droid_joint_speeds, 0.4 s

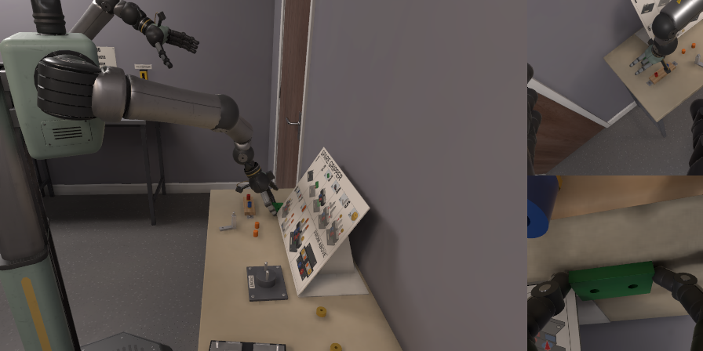R joints 77 -4 -116 53 -61 -25 89, 667 -35 17, 44 -22 -87, 46 89 1, 68, tips 0 -47 145, 23 102 129, 0 39 146, -23 102 130. L joints -36 83 83 131 -70 27 165, 448 309 527, 61 -56 -56, -79 -48 -38, 126, tips 0 76 145, 23 -74 147, 0 -74 147, -23 -74 147. Torso joints 862. Camera 77 -1025 657, 44 80 -41, 88 -47 3

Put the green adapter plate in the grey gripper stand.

[0.00, -0.05, 0.02, -0.05, -0.03, 0.00, 0.00, 0.60, 0.000, 0.072, -0.030, 0.000, -0.018, 0.014, 0.000, -0.082, -0.056, 0.000, -0.023, 0.018, 0.00, -0.01, 0.00, 0.00, 0.00, 0.00, 0.00, 0.00, 0.000, 0.000, 0.000, 0.000, 0.000, 0.000, 0.000, 0.000, 0.000, 0.000, 0.000, 0.000, 0.000]
